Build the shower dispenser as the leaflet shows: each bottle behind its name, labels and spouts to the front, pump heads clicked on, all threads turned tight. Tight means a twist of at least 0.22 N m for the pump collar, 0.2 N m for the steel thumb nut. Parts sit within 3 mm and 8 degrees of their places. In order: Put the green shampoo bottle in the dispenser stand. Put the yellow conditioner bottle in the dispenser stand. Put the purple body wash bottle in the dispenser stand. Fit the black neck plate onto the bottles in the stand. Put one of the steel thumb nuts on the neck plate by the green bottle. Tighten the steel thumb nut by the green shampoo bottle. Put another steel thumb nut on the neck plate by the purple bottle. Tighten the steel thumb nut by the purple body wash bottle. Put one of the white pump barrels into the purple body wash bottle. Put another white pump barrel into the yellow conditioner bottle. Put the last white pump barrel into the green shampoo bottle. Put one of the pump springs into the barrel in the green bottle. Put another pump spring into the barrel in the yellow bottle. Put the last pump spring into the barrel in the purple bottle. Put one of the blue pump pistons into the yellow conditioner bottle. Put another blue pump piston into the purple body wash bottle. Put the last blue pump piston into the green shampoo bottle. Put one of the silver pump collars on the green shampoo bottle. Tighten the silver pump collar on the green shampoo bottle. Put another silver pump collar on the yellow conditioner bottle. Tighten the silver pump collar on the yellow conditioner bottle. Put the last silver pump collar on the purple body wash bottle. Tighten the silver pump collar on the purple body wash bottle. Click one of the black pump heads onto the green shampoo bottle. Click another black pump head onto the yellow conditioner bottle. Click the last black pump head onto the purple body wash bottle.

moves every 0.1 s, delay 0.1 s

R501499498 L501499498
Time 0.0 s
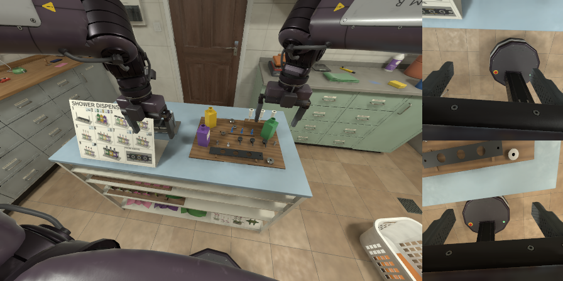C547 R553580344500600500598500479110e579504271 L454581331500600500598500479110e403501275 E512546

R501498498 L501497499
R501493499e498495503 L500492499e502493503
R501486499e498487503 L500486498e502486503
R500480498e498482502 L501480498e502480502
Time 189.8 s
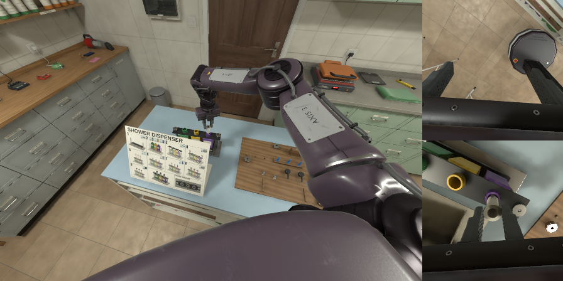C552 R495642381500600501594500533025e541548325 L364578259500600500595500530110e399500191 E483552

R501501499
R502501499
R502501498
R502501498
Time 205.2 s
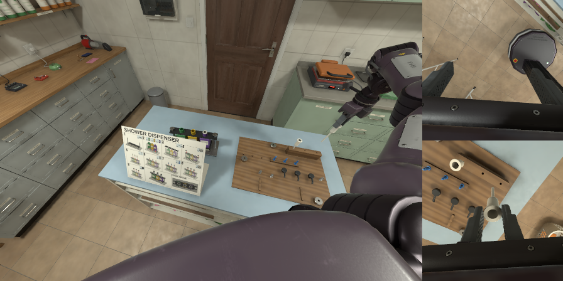C552 R646621364500600500594500535025e606545303 L364578259500600500595500530110e398500192 E483552

B503504500
B503504500
B503505500
B502505500
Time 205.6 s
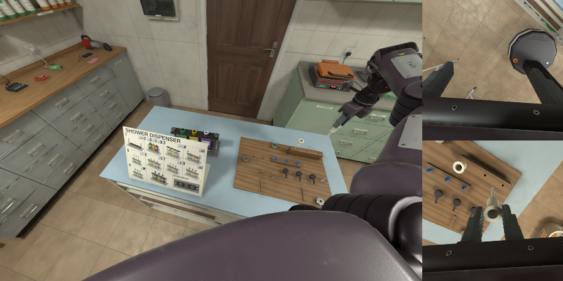C552 R646621364500600500594500535025e606545303 L364578259500600500595500530110e398500191 E483552

B502504501
B503504501
B503505500
B503505500
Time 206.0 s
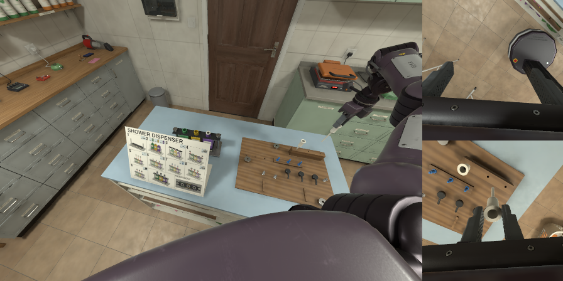C552 R646621364500600500594500535025e606545303 L364578259500600500595500530110e398500192 E483552

B503504500
B503504500
B502504500
B502504500
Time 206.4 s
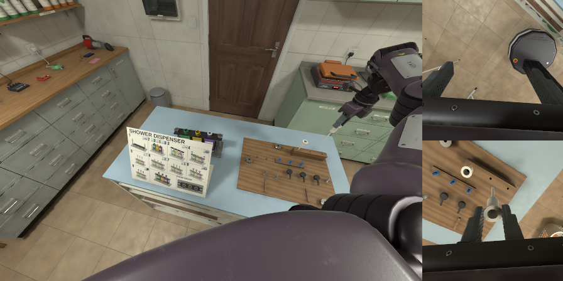C552 R646621364500600500594500535025e606545303 L364578259500600500595500530110e398500191 E483552

B502504500
B503504500
B502504501
B502504501
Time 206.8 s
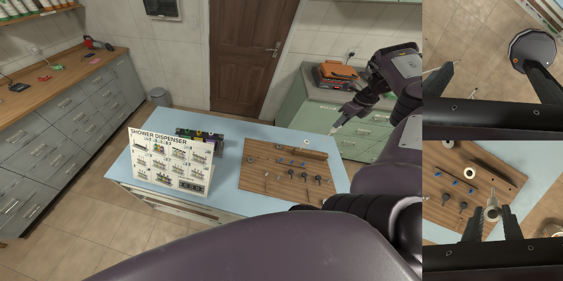C552 R646621364500600500594500535025e605545303 L364578259500600500595500530110e398500192 E483552

B502503500
B502503500
B502503500
B502503500
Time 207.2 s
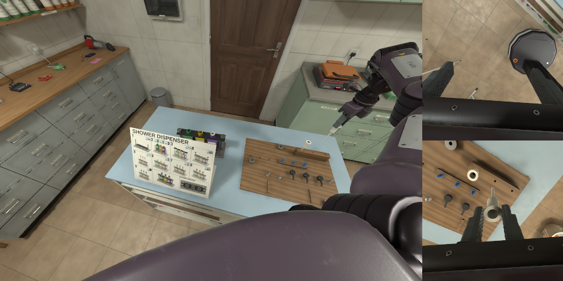C552 R646621364500600500594500535025e606545303 L364578259500600500595500530110e398500191 E483552

hold
B501502500
hold
B501502500
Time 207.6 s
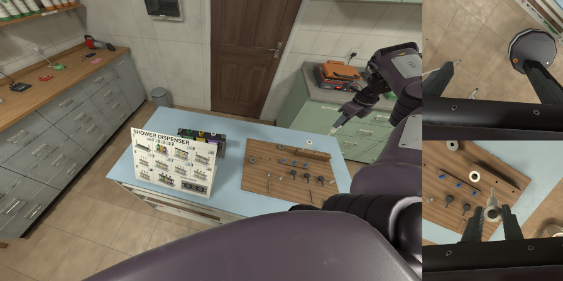C552 R646621364500600500594500535025e606545303 L364578259500600500595500530110e398500191 E483552

hold
hold
hold
B501501500
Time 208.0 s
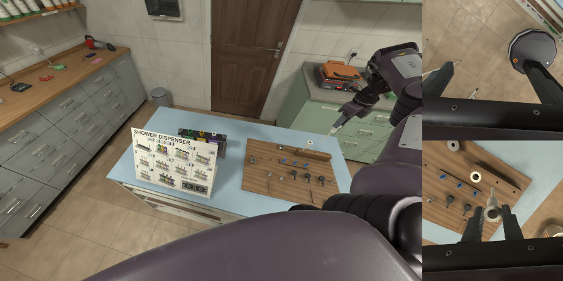C552 R646621364500600500594500535025e606545303 L364578259500600500595500530110e398500191 E483552

B503505500
B506509500
B505509501
hold
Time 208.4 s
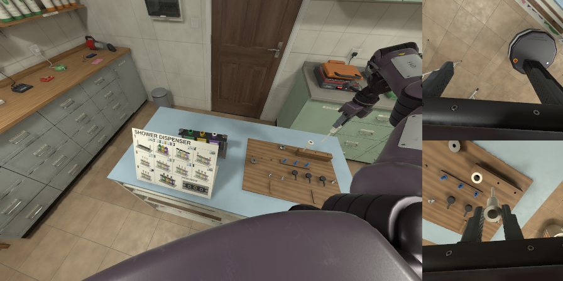C552 R646621364500600500594500535025e604545303 L363578259500600500595500530110e396500192 E483552

hold
hold
hold
hold
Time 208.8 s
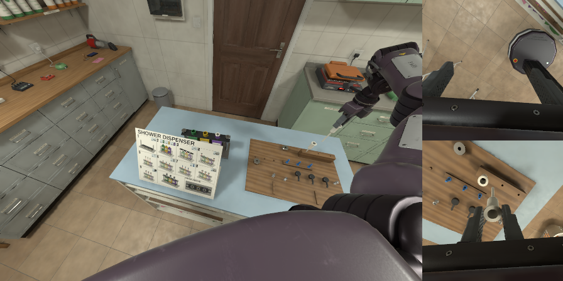C552 R647621364500600500594500535025e607545303 L364579259500600500595500530110e399500191 E483552

hold
hold
hold
hold
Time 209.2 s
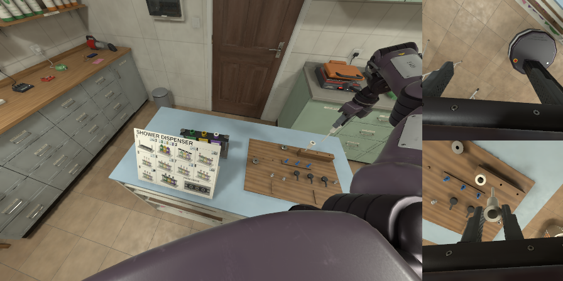C552 R646621364500600500594500535025e606545303 L364579259500600500595500530110e398500192 E483552

hold
R487499499
R469499502
R454497503
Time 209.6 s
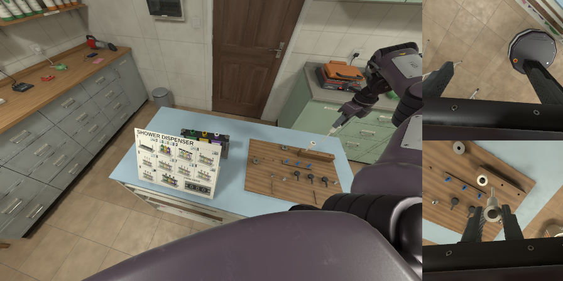C552 R644621364500600500594500535025e607544301 L364578259500600500595500530110e398500191 E483552

R443497503e508492488
R438497504e502492495
R439497505e497494502 L498501499
R439498505500501501500e493494508
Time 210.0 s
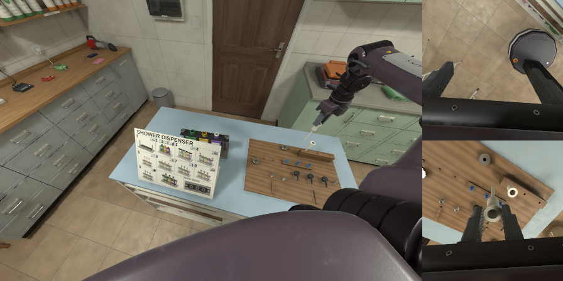C552 R621620367501600500594499535025e612541295 L364578259500600500595500530110e398500192 E483552

R439498504
R440498504
R440498504
R439498505
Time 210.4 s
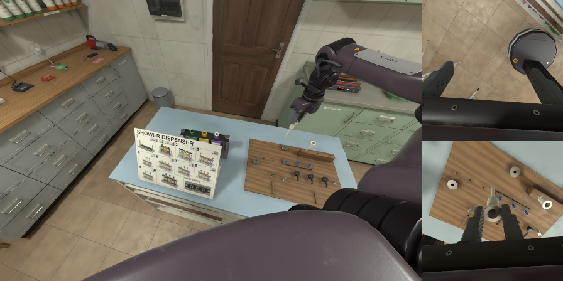C552 R594620370500600500594499534025e609539298 L364578259500600500595500530110e398500192 E483552

R439498505e475491523
R439498505e471490524
R440498505500501500500e468492524
R440498504e466494523
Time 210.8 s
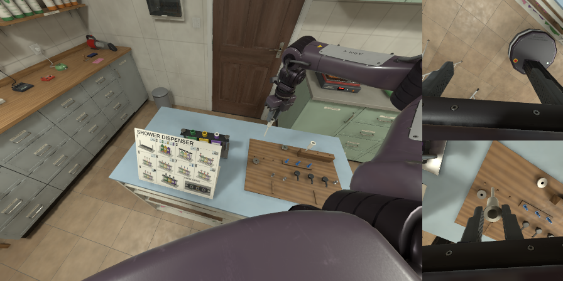C552 R567619372500600500594500534025e599535307 L364579259500600500595500530110e398500192 E483552

R441497505e463495522
R441498505e460497521
R441498505e456498520
R441498505e450493517
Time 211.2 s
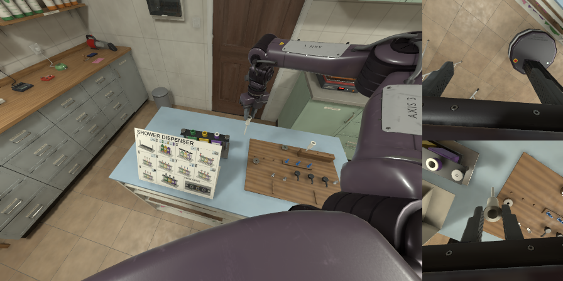C552 R541618375501600500594499533025e583533317 L364579259500600500595500530110e399500191 E483552

R441498505e448495514
R441498506e446501511
R441499505500501501500e443505508
R445501505
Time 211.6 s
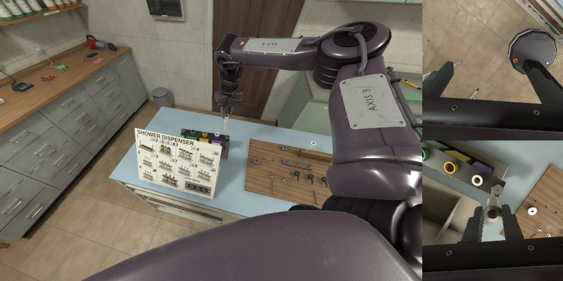C552 R514618378501600500594499533025e562531323 L364579259500600500595500530110e399500191 E483552

R452502504
R466505502
R480507501
R492506500
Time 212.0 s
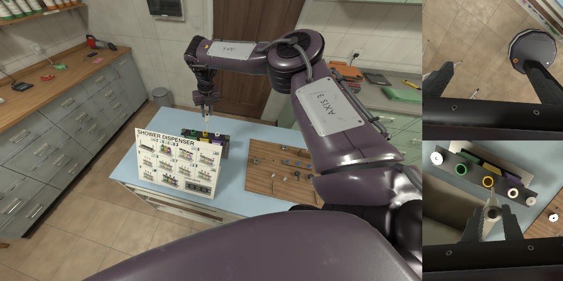C552 R492620380500600499595500532025e539536323 L364579259500600500595500530110e400500191 E483552

hold
hold
hold
hold
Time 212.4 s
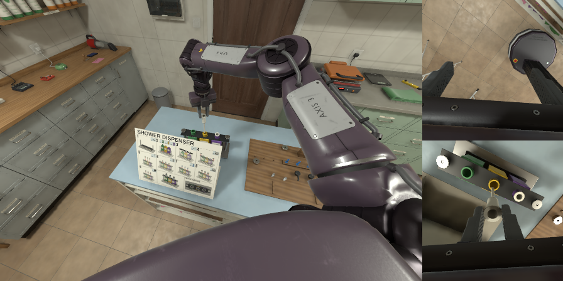C552 R490621380500600500595500532025e537537323 L364579259500600500595500530110e399500191 E483552

hold
R503500499
R504500499
hold
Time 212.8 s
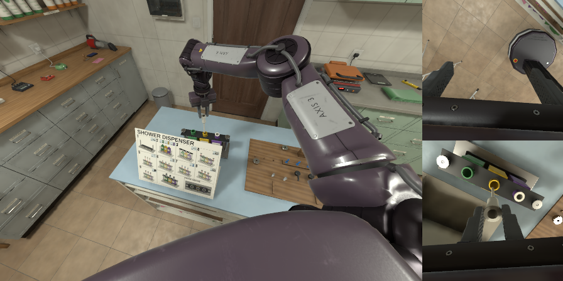C552 R490621380500600500595500532025e537537323 L364579259500600500595500530110e399500191 E483552

hold
R502499498
hold
R502506498
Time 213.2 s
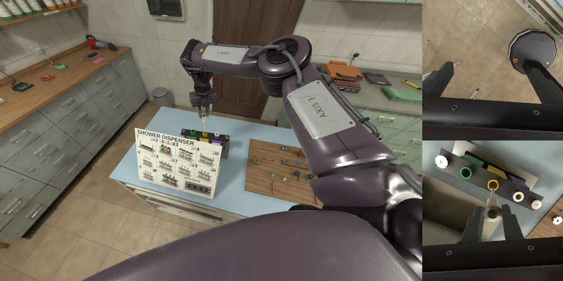C552 R490621380500600500595500532025e537537323 L364579259500600500595500530110e399500191 E483552

R502518499
R502529500
R502534501
R502533501501500500500
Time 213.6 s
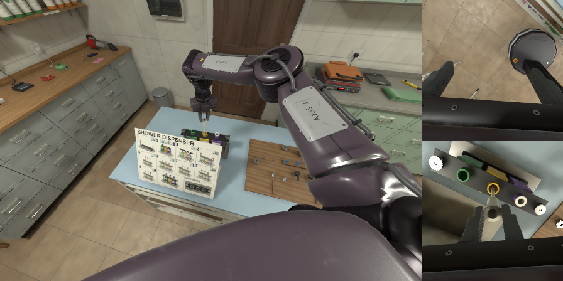C552 R491631381500600499595500532025e537541324 L364579259500600500595500530110e399500191 E483552

R502526500
R502516499
R502506498
hold
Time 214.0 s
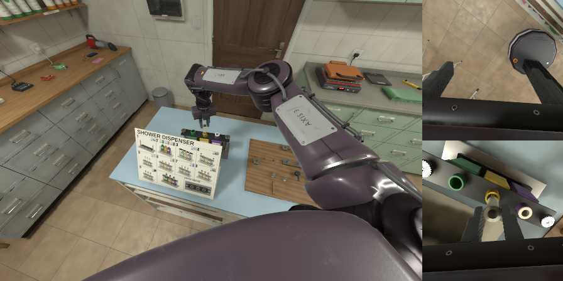C552 R491641381500600500595500532025e535548324 L364579259500600500595500530110e399500191 E483552

R502499498
hold
hold
R501501499
R501502498
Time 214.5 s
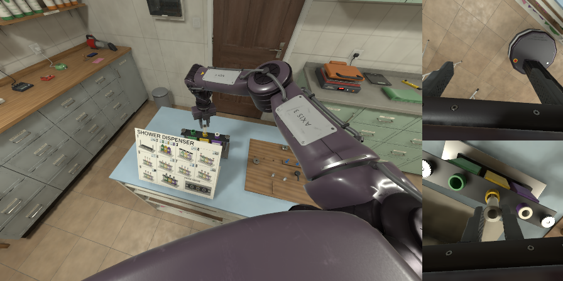C552 R491641381500600500595500532025e535548324 L364579259500600500595500530110e399500191 E483552

R502503498
R502504498
R502503498
R502501499
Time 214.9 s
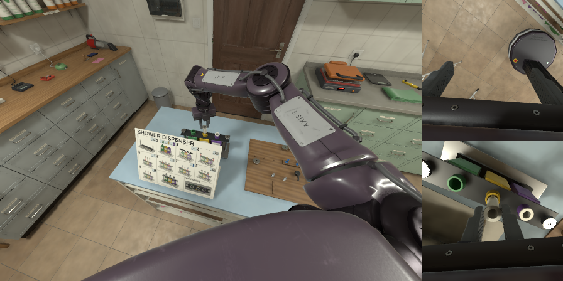C552 R491643381500600500595500532025e535550324 L364579259500600500595500530110e399500191 E483552

R502501499
hold
R502501498
R502501498
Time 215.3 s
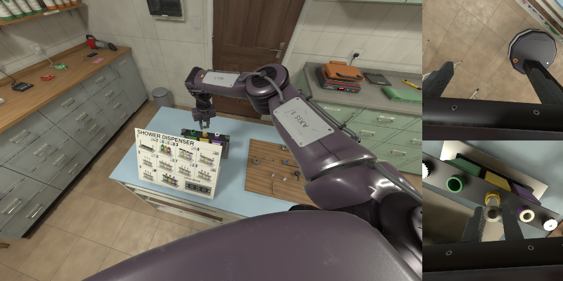C552 R491643381500600500595500532025e535550324 L364579259500600500595500530110e399500191 E483552

R502502498
R502502498
R502504498
R502505498
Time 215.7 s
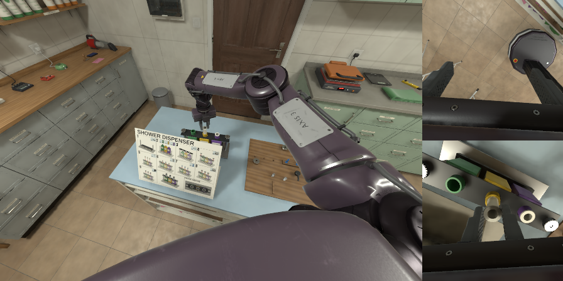C552 R491645381500600500595500532025e534551324 L364579259500600500595500530110e399500191 E483552

R502505498
R502504499
R502504499
R502505498
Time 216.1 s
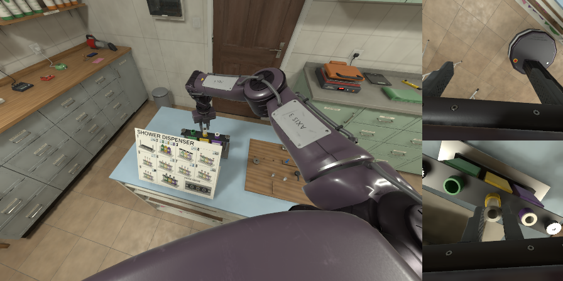C552 R491647381500600500595500532025e534553324 L364579259500600500595500530110e399500191 E483552

R502505498
R502505498
R502505498
R502504499
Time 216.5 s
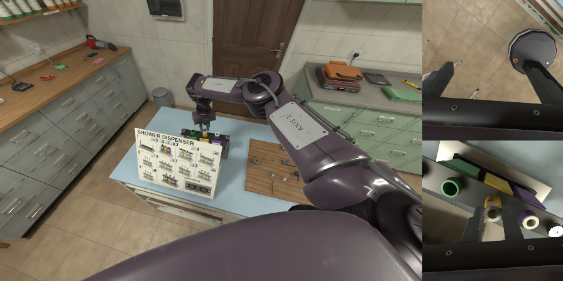C552 R491649381500600500595500532025e533554324 L364579259500600500595500530110e399500191 E483552

R502504499
R502505498
R502505498e494503498
R502505498
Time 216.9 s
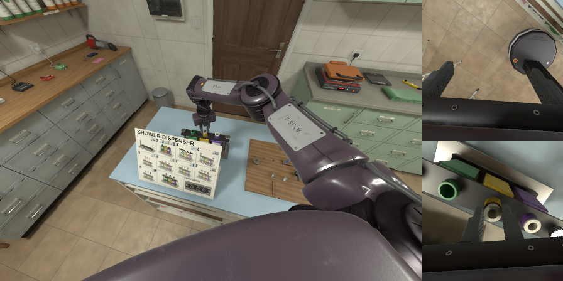C552 R491652381500600500595500532025e533556324 L364579259500600500595500530110e399500191 E483552

R501504498
R502504498
hold
R502503498
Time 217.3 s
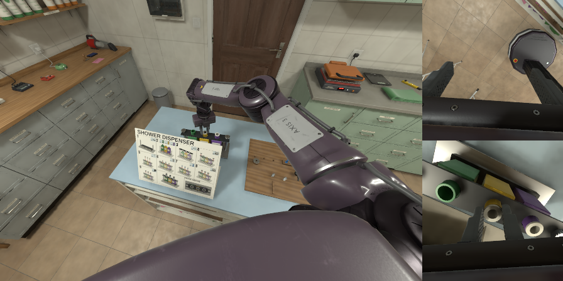C552 R490654382500600500595500532025e532556324 L364579259500600500595500530110e399500191 E483552

hold
R502499499
hold
R502500498
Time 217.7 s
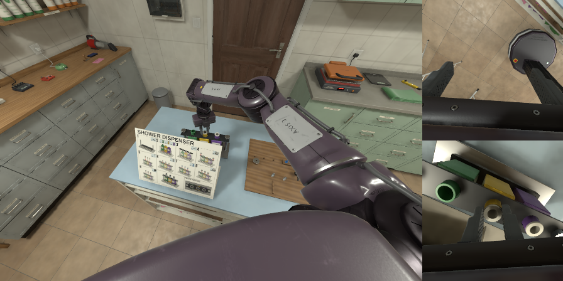C552 R490654382500600500595500532025e531557324 L364579259500600500595500530110e399500192 E483552

hold
hold
hold
R502499498500501500513
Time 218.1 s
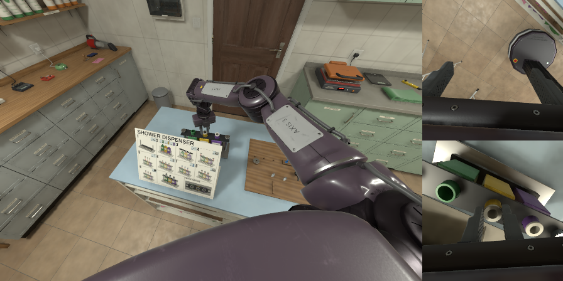C552 R490654382500600500595500532025e532556324 L364579259500600500595500530110e399500191 E483552

hold
hold
hold
hold
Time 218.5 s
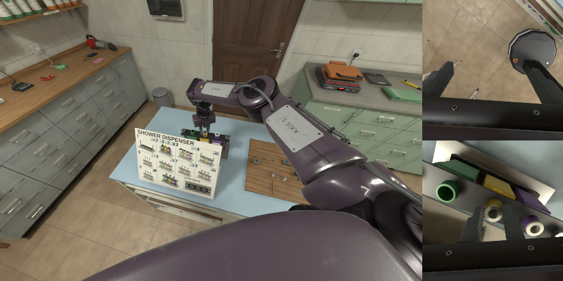C552 R490653381500600500595500532035e532556323 L364579259500600500595500530110e399500191 E483552

hold
hold
R503497498500500500503
R508489497
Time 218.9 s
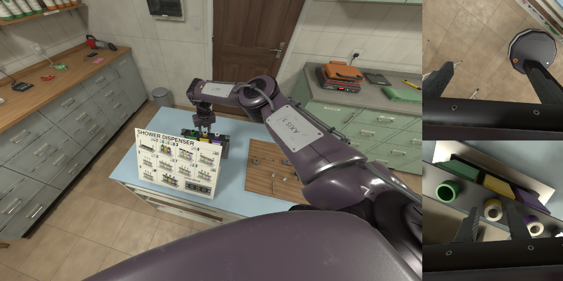C552 R490654381500600500595500532038e532556323 L364579259500600500595500530110e399500191 E483552

R517483496
R535488495
R553496493
R561499493e554490502
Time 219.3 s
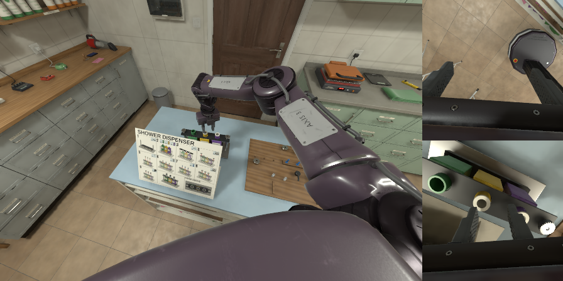C552 R499649381501600501595499532041e543551326 L364579259500600500595500530110e400500191 E483552

R561499493e548489497
R559499492500499500500
R558500492
R558500493e545503488
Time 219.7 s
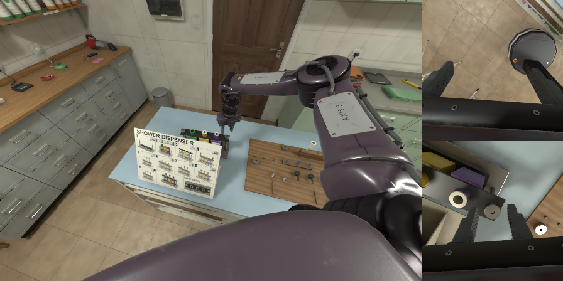C552 R527648377500600501595500532041e572545323 L364578259500600500595500530110e399500191 E483552

R560501493499499500500
R560501493
R560501493e534507483
R560500493
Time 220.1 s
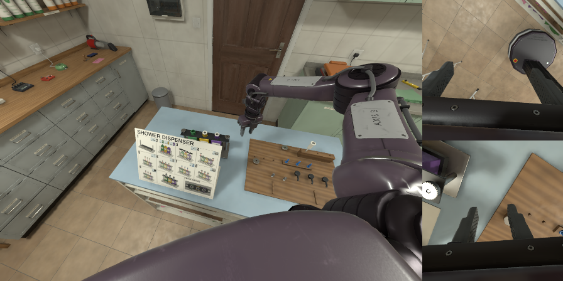C552 R553649375500600500594500533041e590548316 L364579259500600500595500530110e398500191 E483552

R559501492
R558501493500499500500
R558500493
R558500493
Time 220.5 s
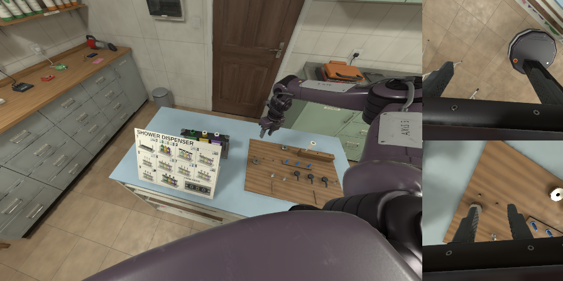C552 R576650373500600500594500534041e600549309 L364579259500600500595500530110e398500191 E483552

R559500493
R559500493
R558500493501499500500
R558501493
